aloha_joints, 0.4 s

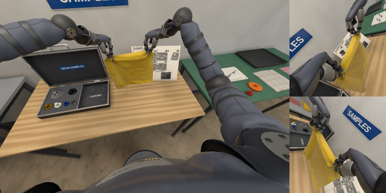R joints 63 32 -32 90 63 -80 -4, 646 -160 378, 15 13 -98, 76 62 20, 0, tips 14 44 124, 24 56 126, 6 60 125, -10 43 56, -22 42 51. L joints 107 34 -103 88 92 -40 16, 648 62 380, 15 -13 -98, -74 64 -20, 0, tips 12 -40 125, 25 -47 125, 6 -52 125, -10 -43 56, -22 -42 51. Torso joints 801. Base. Head -13 54. Camera 121 -16 682, 57 -13 -81, -22 -98 0
[1.865, 0.601, -1.795, 1.530, 1.601, -0.703, 0.287, 0.00, 0.012, -0.040, 0.125, 0.025, -0.047, 0.125, 0.006, -0.052, 0.125, -0.010, -0.043, 0.056, -0.022, -0.042, 0.051, 1.095, 0.558, -0.566, 1.564, 1.108, -1.392, -0.064, 0.00, 0.014, 0.044, 0.124, 0.024, 0.056, 0.126, 0.006, 0.060, 0.125, -0.010, 0.043, 0.056, -0.022, 0.042, 0.051, 0.801, 0.000, 0.000, 0.000, -0.219, 0.950]

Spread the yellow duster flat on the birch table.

[1.817, 0.640, -1.874, 1.653, 1.416, -0.603, 0.455, 0.00, 0.018, -0.064, 0.114, 0.020, -0.038, 0.121, 0.005, -0.042, 0.120, -0.010, -0.043, 0.055, -0.021, -0.041, 0.052, 0.934, 0.611, -0.562, 1.686, 1.070, -1.309, -0.042, 0.00, 0.018, 0.065, 0.115, 0.021, 0.044, 0.121, 0.005, 0.052, 0.121, -0.010, 0.043, 0.056, -0.022, 0.042, 0.051, 0.801, 0.000, 0.000, 0.000, -0.218, 0.951]
